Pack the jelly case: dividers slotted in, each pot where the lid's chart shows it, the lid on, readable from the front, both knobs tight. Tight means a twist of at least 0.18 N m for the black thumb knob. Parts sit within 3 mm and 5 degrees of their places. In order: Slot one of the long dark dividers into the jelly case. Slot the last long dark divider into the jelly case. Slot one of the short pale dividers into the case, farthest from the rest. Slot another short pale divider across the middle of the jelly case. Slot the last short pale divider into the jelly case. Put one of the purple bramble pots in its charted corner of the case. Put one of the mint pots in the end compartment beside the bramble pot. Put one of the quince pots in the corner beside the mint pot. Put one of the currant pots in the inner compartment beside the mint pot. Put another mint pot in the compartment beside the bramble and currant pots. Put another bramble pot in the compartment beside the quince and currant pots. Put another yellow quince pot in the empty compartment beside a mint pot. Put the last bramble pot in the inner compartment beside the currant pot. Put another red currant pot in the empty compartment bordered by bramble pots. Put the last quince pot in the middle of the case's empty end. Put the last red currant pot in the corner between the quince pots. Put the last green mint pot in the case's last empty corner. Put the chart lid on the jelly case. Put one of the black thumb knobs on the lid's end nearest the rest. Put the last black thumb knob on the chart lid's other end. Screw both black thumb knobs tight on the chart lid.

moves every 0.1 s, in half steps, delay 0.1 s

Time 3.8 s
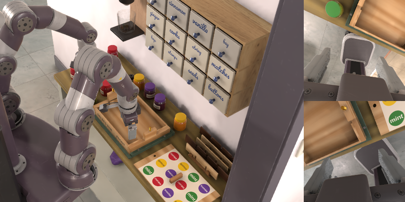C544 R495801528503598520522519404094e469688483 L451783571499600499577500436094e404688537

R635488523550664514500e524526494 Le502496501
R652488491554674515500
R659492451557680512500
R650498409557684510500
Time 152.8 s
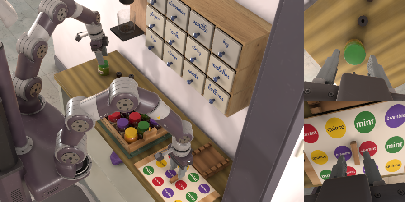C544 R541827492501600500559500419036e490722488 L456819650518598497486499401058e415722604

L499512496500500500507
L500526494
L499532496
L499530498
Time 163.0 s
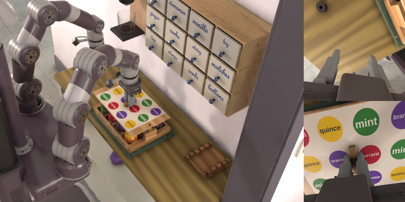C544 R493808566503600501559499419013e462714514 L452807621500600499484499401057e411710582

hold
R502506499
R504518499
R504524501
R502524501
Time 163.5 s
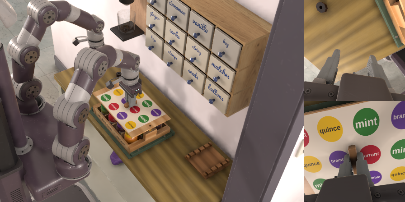C544 R494810566503600501559500419013e463715516 L452807621500600499484499401057e411710582

R499522498
R499518498
R499510498
hold
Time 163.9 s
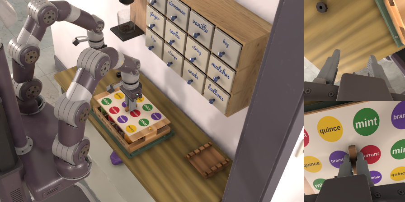C544 R494816566503600501559500419013e464716518 L452807621500600499484499401057e411710582

hold
R499500498500500500515 L499498498500500500482
hold
hold
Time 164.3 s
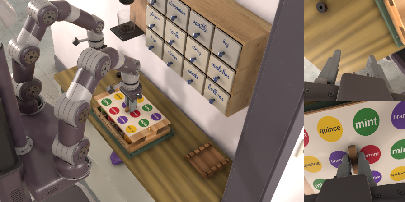C544 R494816566503600501559499419028e464717518 L452807621500600499484499401039e411710582

hold
R500490500 L499500498501496498500
R500474500 L497504495500490494500
R509458484502502501500 L494506492498484491500
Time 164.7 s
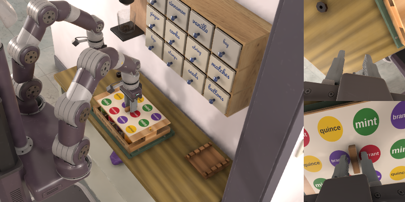C544 R494815566503600501559499419028e464716518 L452807621501600499486500401039e411710582

R523448457500506500500 L493506490499482489500
R540458432500508500500 L495508488499478487500
R551480415499510502500 L495512488500472484500
R555498407498512501500 L497514489501470482500
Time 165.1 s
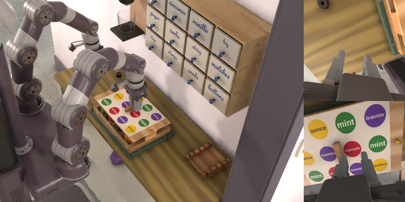C544 R501806556502600502555500417028e463712510 L451809619510599499502499400039e408709580

R555506407498512499500 L498516491503468482500
R558510406498512499500 L501516496503468482500
R558512406498514499500 L505516497505468481500
R555514407498514499500 L512518501505468481500
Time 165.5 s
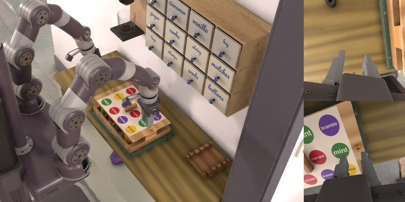C544 R515808534501600502546501411028e467711500 L452814618525597507529500404039e404709578

R555518407498512499500 L517520505507468481500
R555520409498512501500 L523522513509470484500
R554520413498512501500 L532522517509470484500
R546516426498510499500 L548526528509468484500
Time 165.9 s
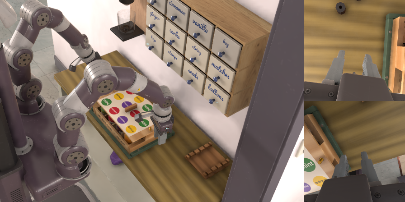C544 R526812514500600501538501408028e474713495 L457819620534592520551500414039e407712579

R532512445497506497500 L564530539511468484500
R517508468496504499500 L576530548510474486500
R506504485498502499500 L585528553508480488500
L587524554507486491500
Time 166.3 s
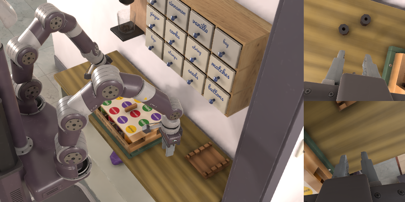C544 R531814506500600500535500406028e477714493 L470826629536588532566500425039e416717584

L581518550505492495500
L572514541503496497500
L557508533
L538504521
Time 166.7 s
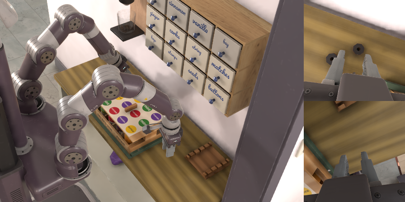C544 R531814506501600500535500406028e477714493 L486831639536586536571500430039e432724593

L518498509
hold
hold
hold
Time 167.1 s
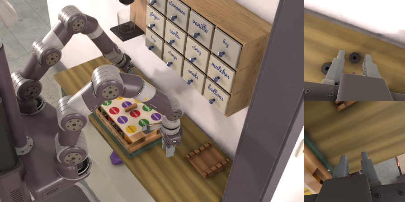C544 R531814506501600500535500406028e477714493 L490831641537585536571499429039e435726595

L502508499
L503520497501502498500
L503526497
L501522496501502498500
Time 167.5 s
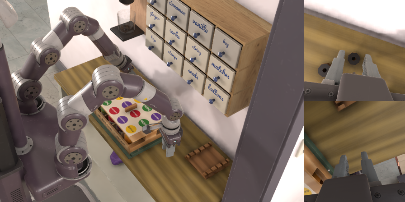C544 R531814506501600500535500406028e477714493 L491834641538585536570499429039e436728596

L499512498
hold
L498500499
hold
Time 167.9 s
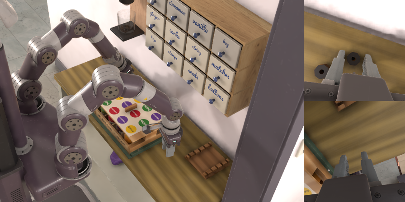C544 R531814506501600500535500406028e477714493 L491837641538585536570499428039e436731596

hold
L498498499500500500461
hold
hold
hold
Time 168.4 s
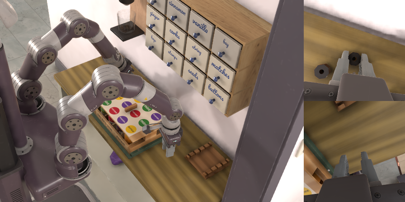C544 R531814506501600500535500406028e477714493 L491837641538585536570499428024e436731596

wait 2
L498496499
L500484500504500495500
L500466500507500490500
L502438494511500482500
L506416487517500476500
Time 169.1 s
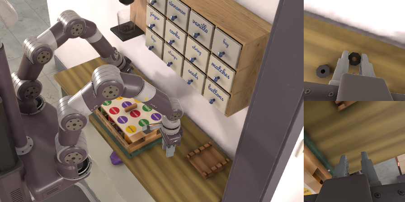C544 R531814506501600500535500406028e477714493 L491832641543582539570498428024e433730594

L511408468518502474500
L515414448515504477500
L517436424510504488500
L522458408504504495500
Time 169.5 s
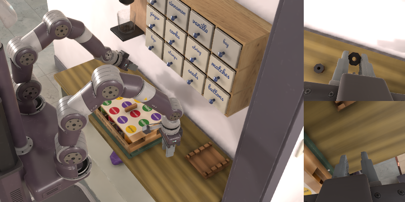C544 R531814506501600500535500406028e477714493 L494813632556567548568495427024e422723582

L522474400500504500500
L521480396497506503500
L522486394496508505500
L522490394496508507500
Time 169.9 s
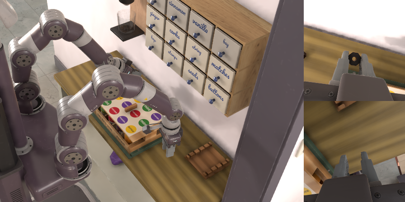C544 R531814506501600500535500406028e477714493 L499807610558567546565495424024e422716572

L520492393494508507500
L520494391493510509500
L520496391493512509500
L520500391493512510500
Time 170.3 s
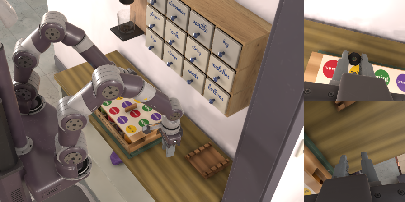C544 R531814506501600500535500406028e477714493 L504806588557572540561496421024e424713563

L520504391494514513500
L520506391494516513500
L518506391492516512500
L518508391492518514500
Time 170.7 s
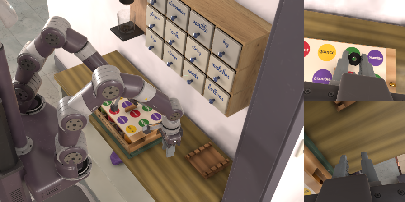C544 R531814506501600500535500406028e477714493 L509806564554578532553498415024e428713555

L518508393494518515500
L516508400494516513500
L512506422495512509500
L506504448496510507500
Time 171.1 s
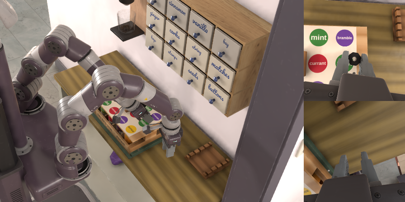C544 R531814506501600500535500406028e477714493 L513808543549584524543500410024e432716547

L501502473
hold
hold
hold
hold
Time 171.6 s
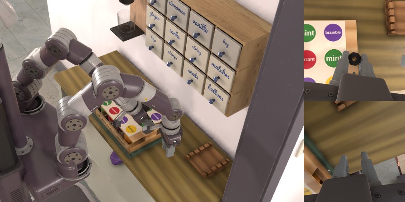C544 R531814506501600500535500406028e477714493 L514808538548585521540499409024e433717544

hold
L498498501
hold
L498498501
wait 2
L500508500
L500518500501502498500
L500522500
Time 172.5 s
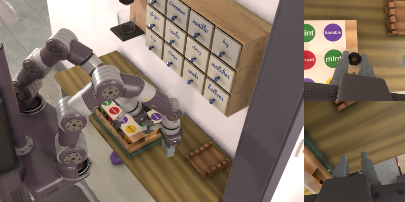C544 R531814506501600500535500406028e477714493 L514810538548585521540500408024e434717544

L498520499
L498518501
L498514501
hold
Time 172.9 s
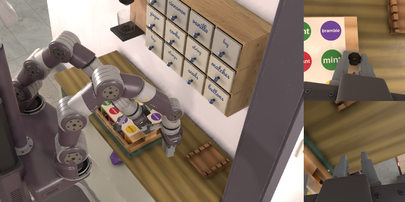C544 R531814506501600500535500406028e477714493 L514814538549585520540499408024e436719543

hold
R499498502500500500511 L498504499500500500515
hold
hold
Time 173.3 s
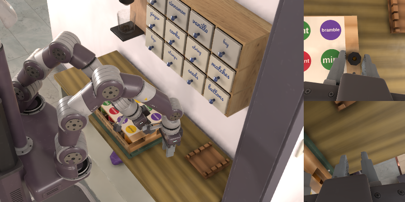C544 R531814506501600500535500406039e477714493 L514815538549585521540499408039e436720543

L498498501
L496494501
L498480501
L496464507501498498500
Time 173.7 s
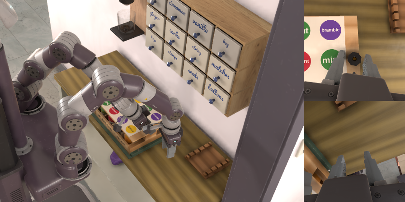C544 R531814506501600500535500406039e477714493 L514814538549585521540499408039e436720543

L488448536503494490500
R496496501 L479440569507488483500
R490490512 L471446589510484478500
R485484525 L467458601511482476500
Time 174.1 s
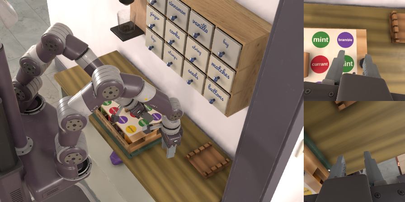C544 R531814507501600500535500406039e477714493 L511803548555580526545498411039e430714547

R473476544500498500500 L466470607510480478500
R464470562500496500500 L463478608510480480500
R458474575500494500500 L461488608508482486500
R454482583 L461498608507482490500
